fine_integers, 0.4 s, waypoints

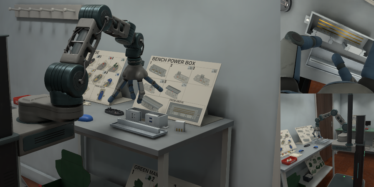R 528 -101 115, 13 4 -99, -44 -89 -9, 36, tips 0 -28 157, 124 0 138, 0 28 158, -124 0 138. Base. Camera -899 -1204 523, 78 59 -21, 60 -80 0
52842,-10126,11493,-29834,7110,-1864,3622,0,-2756,15722,12443,0,13764,0,2766,15768,-12434,0,13784,0,0,0

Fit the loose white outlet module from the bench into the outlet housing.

53948,-20594,11181,-27389,13562,156,3638,0,-2747,15724,12384,0,13732,0,2735,15774,-12504,0,13801,3,0,-4
